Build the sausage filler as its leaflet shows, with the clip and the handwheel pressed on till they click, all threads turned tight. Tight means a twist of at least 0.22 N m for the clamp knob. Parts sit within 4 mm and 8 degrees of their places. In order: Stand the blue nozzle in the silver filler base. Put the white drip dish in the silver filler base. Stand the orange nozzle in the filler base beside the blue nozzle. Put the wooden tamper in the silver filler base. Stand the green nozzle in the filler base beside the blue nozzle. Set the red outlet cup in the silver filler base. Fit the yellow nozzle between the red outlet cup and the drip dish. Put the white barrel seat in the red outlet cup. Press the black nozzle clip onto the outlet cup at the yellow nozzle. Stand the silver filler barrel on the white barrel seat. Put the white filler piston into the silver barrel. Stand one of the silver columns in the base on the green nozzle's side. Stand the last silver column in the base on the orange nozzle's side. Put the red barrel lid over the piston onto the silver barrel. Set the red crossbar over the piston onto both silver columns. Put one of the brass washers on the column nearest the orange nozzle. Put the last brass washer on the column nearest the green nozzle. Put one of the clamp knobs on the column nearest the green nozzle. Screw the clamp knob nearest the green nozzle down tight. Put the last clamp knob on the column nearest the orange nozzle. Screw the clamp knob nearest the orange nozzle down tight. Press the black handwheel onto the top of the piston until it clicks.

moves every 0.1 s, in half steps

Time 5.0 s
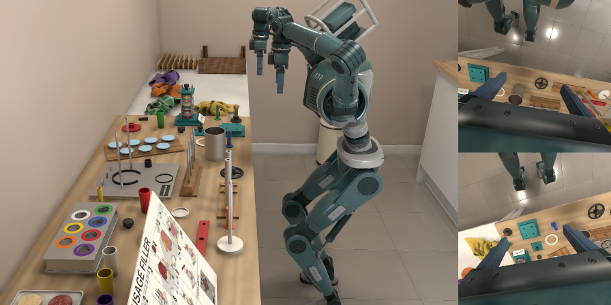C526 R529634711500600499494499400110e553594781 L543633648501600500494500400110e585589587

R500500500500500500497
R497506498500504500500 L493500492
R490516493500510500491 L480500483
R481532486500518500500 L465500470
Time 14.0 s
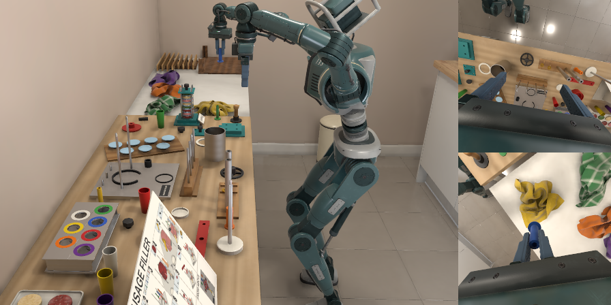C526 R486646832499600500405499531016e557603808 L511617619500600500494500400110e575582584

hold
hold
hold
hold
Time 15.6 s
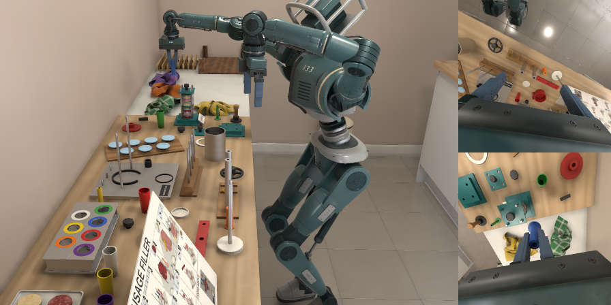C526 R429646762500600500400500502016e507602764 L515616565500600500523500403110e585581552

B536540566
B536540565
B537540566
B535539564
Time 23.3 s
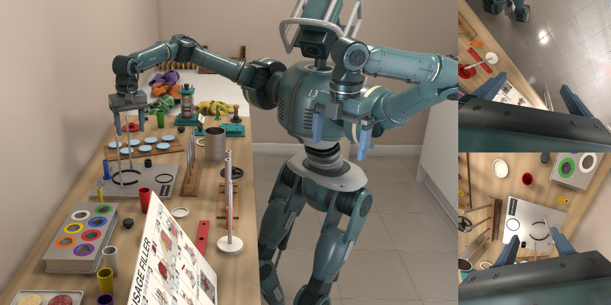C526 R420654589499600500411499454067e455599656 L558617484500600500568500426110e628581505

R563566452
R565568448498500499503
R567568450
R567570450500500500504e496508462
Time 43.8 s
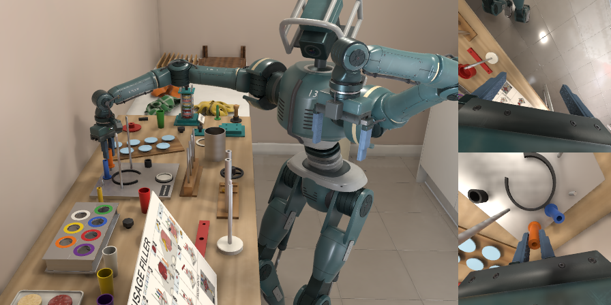C526 R388693628499600500447499415019e452624666 L558617484500600500568500426110e628581505

R500510500
R500510500
R500510500
R500510500
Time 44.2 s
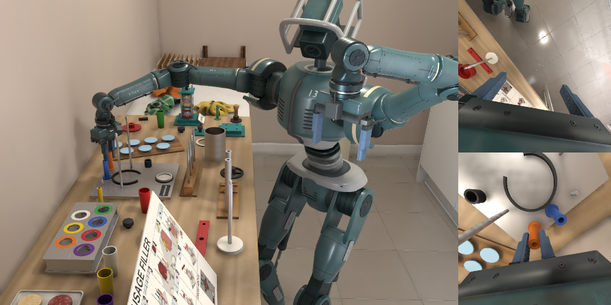C526 R388695628499600500447499415019e452625666 L558617484500600500568500426110e628581505

R500510500
R500510500
R500510500
hold
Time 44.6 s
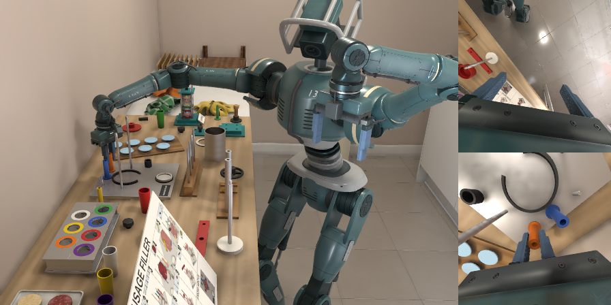C526 R388697628499600500447499415019e451626665 L559617484500600500568500426110e628581505

hold
hold
R500502500498500499514
hold
hold
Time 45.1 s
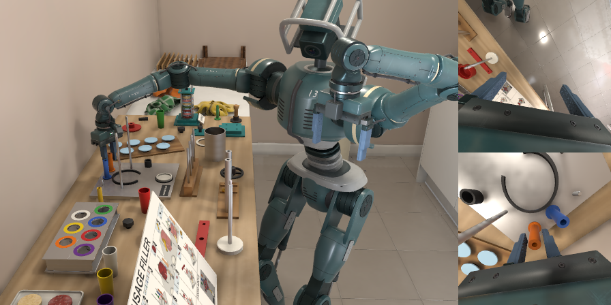C526 R388697628500600499447499415033e451626665 L558617484500600500568500426110e628581505

hold
R500490500
R500472500
R500446500
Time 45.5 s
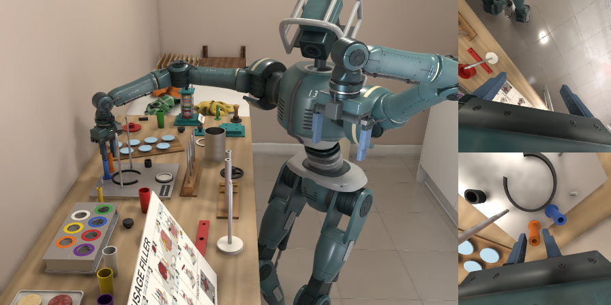C526 R388693628500600499447499415033e452625666 L558617484500600500568500426110e628581505

R500420500502502501500
R500412500502508501491
R502420501500516500500
R502436501500524500494
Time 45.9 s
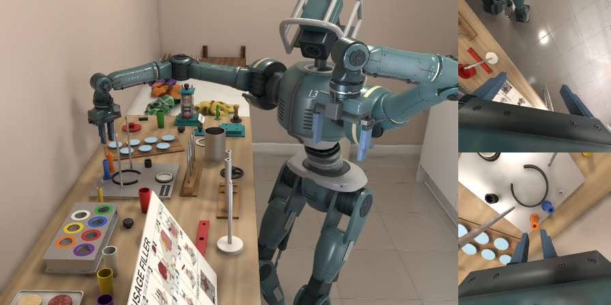C526 R388676628499600499441499420021e452619668 L559617484500600500568500426110e628581505

R502446501501530498500
R502452501501534498503
R502456501500536500500
R502460501500536500506
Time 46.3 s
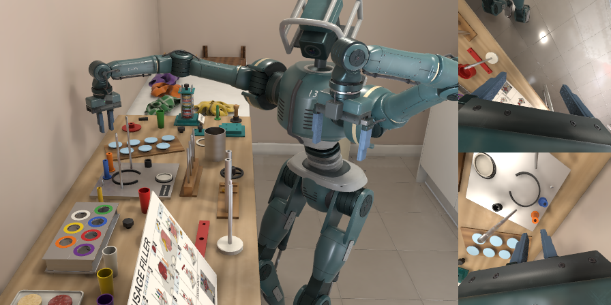C526 R388665628499600499422499437029e453616667 L558617484500600500568500426110e628581505

R502464501500538500500
R502466501500538500505e502480497
R502466501500538500500
R502464501500538500506
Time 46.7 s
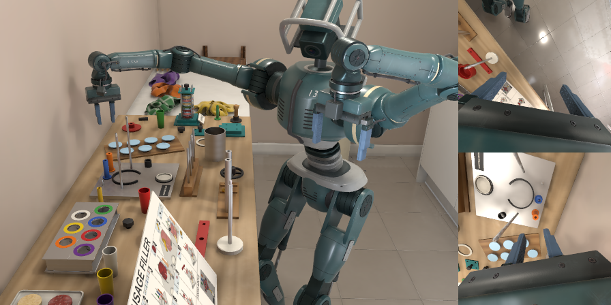C526 R389658629499600499408499462040e453612667 L558617484500600500568500426110e628581505

R502464501500538500500
R502466501500536500504
R503466502501534498500
R502472501501530498500
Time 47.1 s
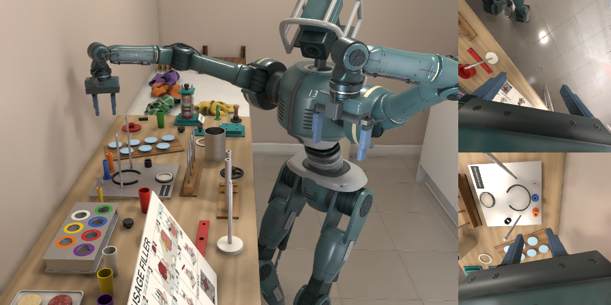C526 R389650629500600500401500487045e454609666 L558617484500600500568500426110e628581505

R500482500500522500500
R500490500500512500500
hold
R500500500500500500503
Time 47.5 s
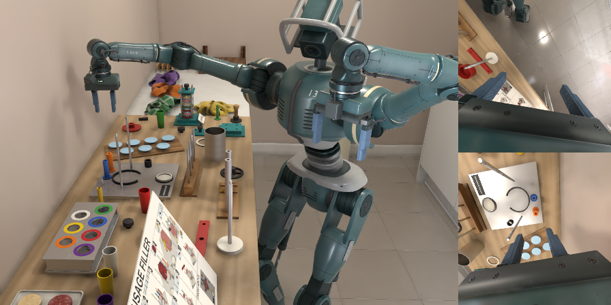C526 R389648629500600499400500495045e454608665 L558617484500600500568500426110e628581505

hold
hold
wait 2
B499500498
B498501491
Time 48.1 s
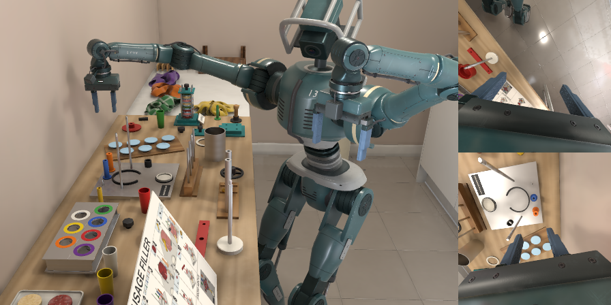C526 R389649629500600499400500495048e454608665 L558617484500600500567500426110e628581505

B497502481
B496504470
B495506461
B494507452
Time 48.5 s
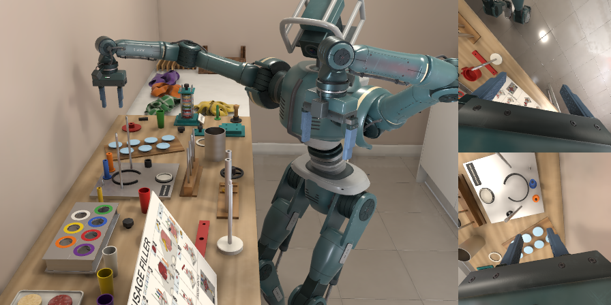C526 R393649645500600499400500503048e461608675 L550617486500600500561500421110e621581501

B493508444
B491509437
B490509432
B490510426
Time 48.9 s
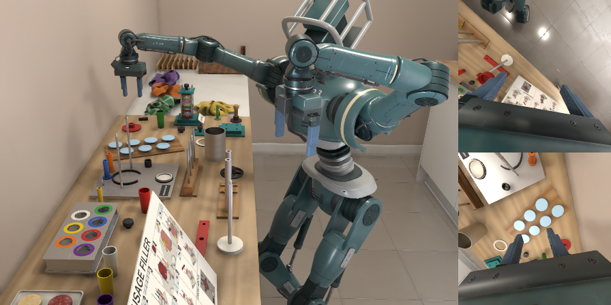C526 R407649677500600499402500522048e479608694 L532617492500600500546500411110e605581494

B490511422
R500500500 B490512420
B489512418
B489512418
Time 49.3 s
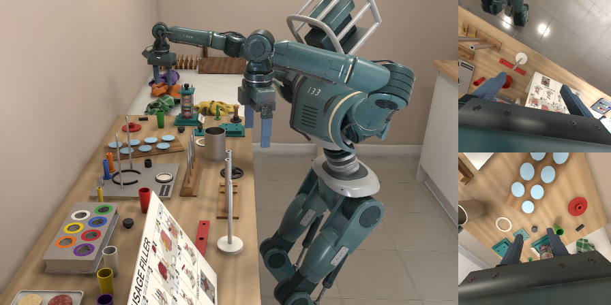C526 R433649714500600499410500544048e507608714 L511617505500600500523500403110e583581490

B489511420
B490510423
B491510427
B491510432
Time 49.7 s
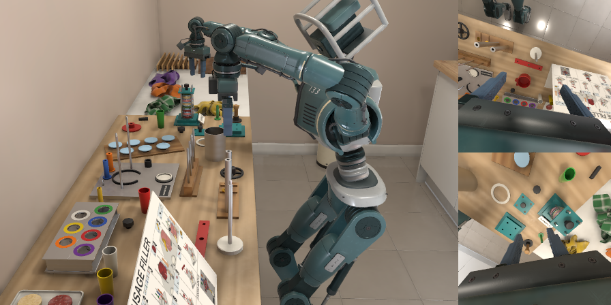C526 R467649743499600499423500564048e539608726 L494617522500600500500500400110e560581491

B492509438
B493507447
B494506455
B495505463
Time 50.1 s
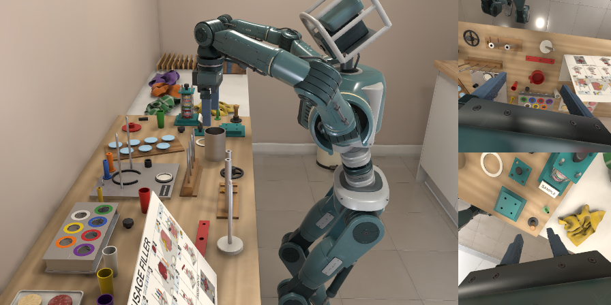C526 R495649759499600499435500576048e563608730 L485617536500600500484500401110e545581495

B496504472
B497502482
B499501492
hold
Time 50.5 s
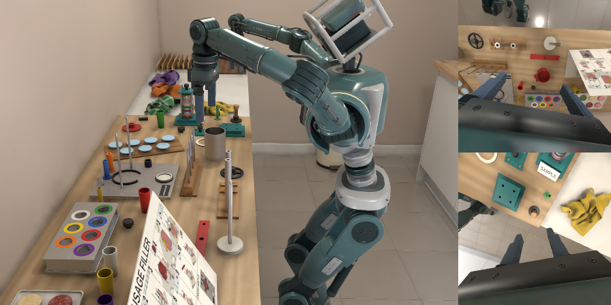C526 R505648763499600499439500579048e571608731 L482617541500600500478500403110e539581496

hold
hold
hold
R500506500500506500500
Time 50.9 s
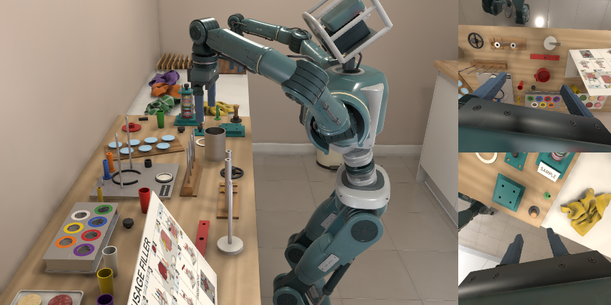C526 R505648763499600500439500579048e571608730 L482617541500600500478500402110e539581496

R500516500500512500500
R500526500500520500500
R500534500500526500500
R501540498500532500500
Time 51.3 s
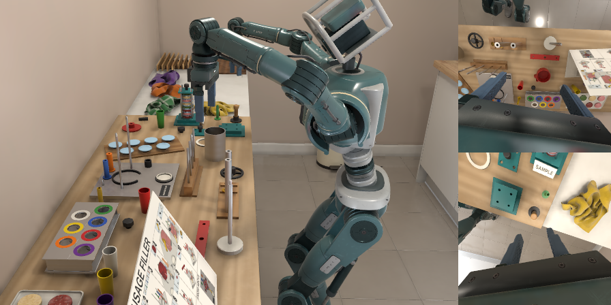C526 R505653763500600500450500587048e572610731 L482617541500600500478500402110e539581496

R503544500500534500500
R501544498500534500500
R501546498500536500500
R501546498500536500500
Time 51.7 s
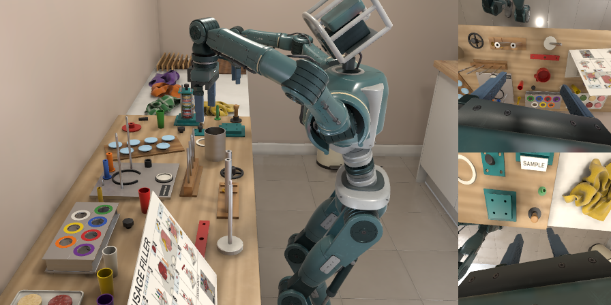C526 R505663763500600500474500597048e574614733 L482617541500600500478500402110e539581496

R500544500500536500500
R500544500500536500500
R501544498500534500500
R501544498500534500500
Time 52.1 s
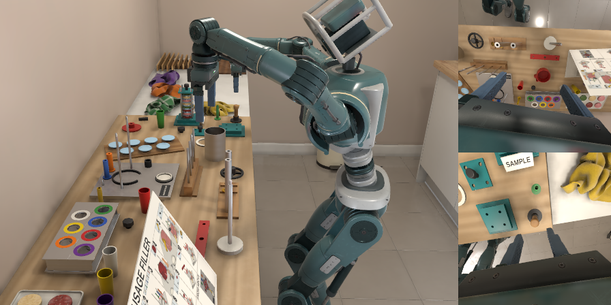C526 R505673763500600500501500600048e574617733 L482617541500600500478500402110e539581496

R500542500500534500500
R500540500500532500500
R501538498502530501500
R501528498501520498500
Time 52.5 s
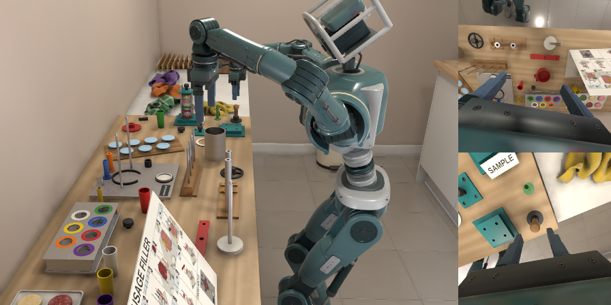C526 R505682763500600500525500597048e575620734 L482617541500600500478500402110e539581496

R500514500500512500500
R500508500500506500500
hold
R500502500500502500500
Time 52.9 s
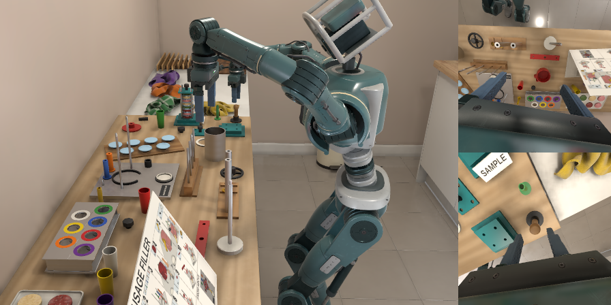C526 R506684763500600500531500595048e574621734 L482617541500600500478500402110e539581496

hold
hold
hold
hold
R500512500
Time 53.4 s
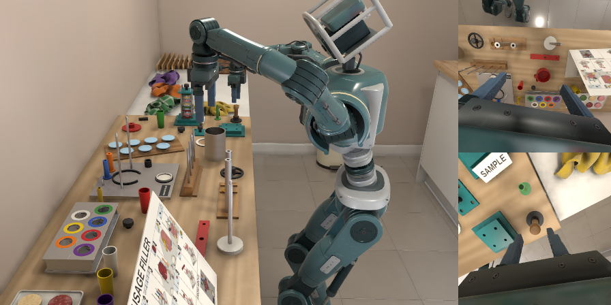C526 R505684763500600500532500595048e574621734 L482617541500600500478500402110e539581496

R502528501
R502540501500498500500
R502542501
R500532500e494504498
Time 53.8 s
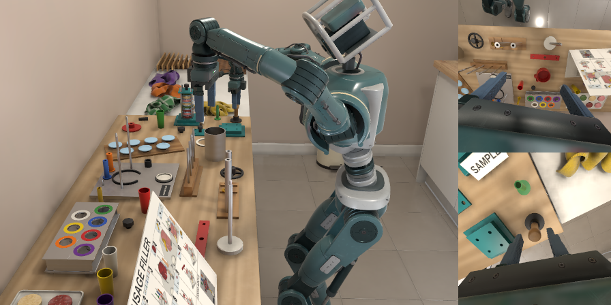C526 R506692763500600500531500595048e574624734 L482617541500600500478500402110e539581496

R500522500
R500510500
hold
hold
